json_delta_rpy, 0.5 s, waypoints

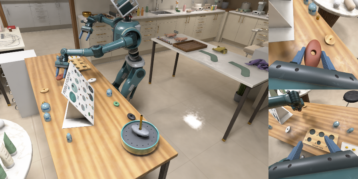R 432 -132 272, 48 48 -74, 71 -71 1, 74. L 661 259 89, 30 60 -74, 89 -45 -1, 53. Base. Camera 498 1649 820, -28 -79 -55, -95 30 5

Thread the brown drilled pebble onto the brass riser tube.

{"right": {"position": {"x": -0.3, "y": 0.0, "z": 0.1}}, "left": {"position": {"x": -21.5, "y": 45.6, "z": 121.9}, "rotation": {"roll": 0.0, "pitch": 0.0, "yaw": 0.5}, "grip": 0.39}, "base": {"forward": 0.0, "left": 0.2, "turn_left": 0.0}}
